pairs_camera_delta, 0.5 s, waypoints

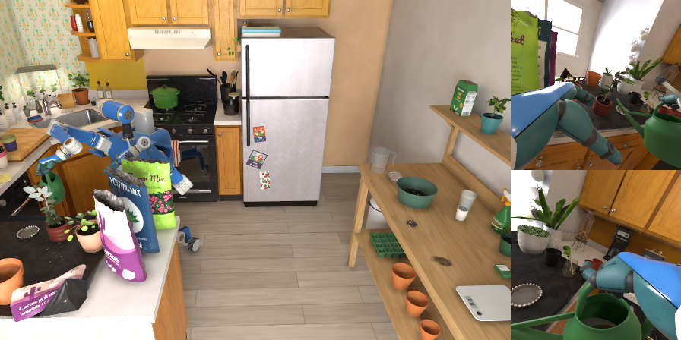R -1110 41 1878, -22 97 4, -93 -20 -32, 0, tips 55 68 100, 20 43 79, 4 42 51. L -786 -16 1927, -85 51 17, -8 -43 90, 96, tips 15 12 123, 21 -106 124, 4 -106 125. Base. Camera 1150, 0 -88 -48

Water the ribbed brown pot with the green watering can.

R: position x=+9 y=+3 z=-17 rotation rx=+3.2 ry=-0.4 rz=+1.8 thumb thumb_x=-14 thumb_y=+11 thumb_z=-4 index index_x=+1 index_y=-2 index_z=-10 middle middle_x=+1 middle_y=+2 middle_z=-1 | L: position x=+0 y=-1 z=+0 rotation rx=-0.1 ry=+0.0 rz=-0.1 | base forward=+0 left=+0 turn_left=+0.0
